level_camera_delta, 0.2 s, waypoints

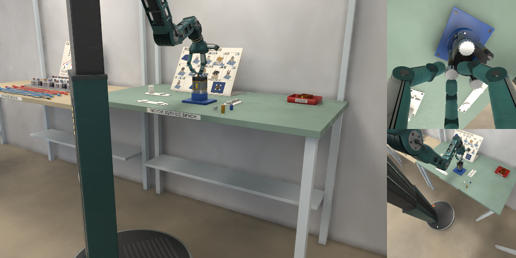R 27 162 1710, 0 100 0, -61 0 -80, 22, tips 0 -20 152, 16 9 152, -17 10 152. Base. Camera 1166, 0 26 96, 100 0 0

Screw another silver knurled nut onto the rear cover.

R500502500501497500498t500500500i497499499m501499499 B500500500
